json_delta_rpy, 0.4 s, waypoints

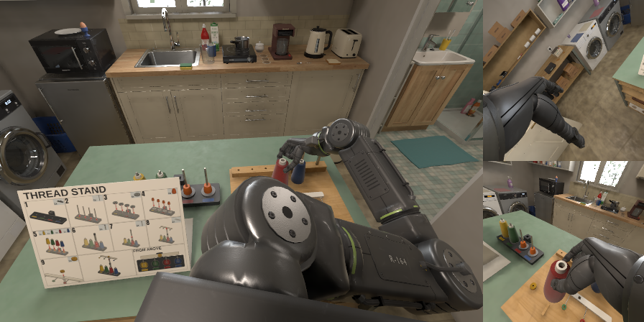R 31 -580 277, 44 24 -87, 47 -88 -1, 20, tips 12 17 104, 13 61 105, 5 37 54, -8 36 49, -18 35 44. L 446 158 582, 0 0 -100, -100 0 0, 81, tips 13 10 103, 18 -89 104, 3 -90 105, -11 -90 102, -24 -88 86. Base. Head -80 42. Camera 65 -83 727, 13 -73 -67, -98 -17 0

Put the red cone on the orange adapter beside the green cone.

{"right": {"position": {"x": 116.4, "y": -22.0, "z": 2.1}, "rotation": {"roll": -0.5, "pitch": 0.0, "yaw": -2.0}, "grip": 0.07, "thumb": {"thumb_x": 0.4, "thumb_y": 6.9, "thumb_z": -0.4}, "index": {"index_x": 0.8, "index_y": -6.8, "index_z": -1.2}, "middle": {"middle_x": 0.0, "middle_y": 0.5, "middle_z": -1.2}, "ring": {"ring_x": 0.0, "ring_y": 0.2, "ring_z": -1.3}, "little": {"little_x": 0.0, "little_y": 0.2, "little_z": -0.3}}, "left": {"position": {"x": 0.0, "y": -0.1, "z": 0.0}}, "base": {"forward": 0.1, "left": 0.1, "turn_left": 0.0}}
